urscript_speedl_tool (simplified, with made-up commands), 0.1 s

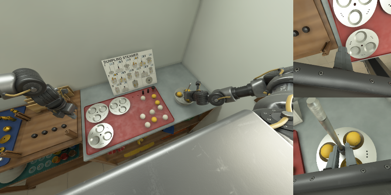R 314 653 515, -8 68 73, 99 0 12, 16. L -423 559 264, 0 100 0, 99 0 -14, 0. Base. Head -22 54. Camera 746, 0 81 58, 100 0 0

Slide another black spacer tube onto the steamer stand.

right: speedl(in_tool([0.001, 0.003, 0.002, 0.00, 0.00, 0.00]), a=5)
right: rq_move(180)
left: speedl(in_tool([0.000, 0.000, 0.000, 0.00, 0.00, 0.00]), a=5)
left: rq_move(254)
set_base([0.000, 0.000, 0.00])
set_head([0.00, 0.00])
